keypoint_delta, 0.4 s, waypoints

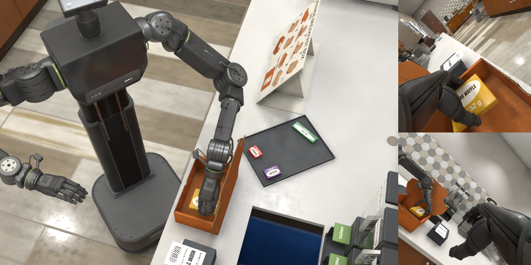R -403 1171 583, 61 76 -20, 73 -65 -23, 62, tips 13 2 105, 18 76 105, 4 77 105, -10 77 102, -23 78 91. L -22 1350 642, -1 100 0, 33 0 95, 72, tips 13 0 105, 18 -85 106, 3 -83 105, -11 -83 102, -23 -80 90. Base. Camera 2323, -3 83 56, 100 3 0

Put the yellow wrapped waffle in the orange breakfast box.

R500500501503497498497502500t500500500i500500500m500500500r500501500l500500501 L501550502496501484507500512t499487500i499505501m500503500r500503500l500499499 B500500500
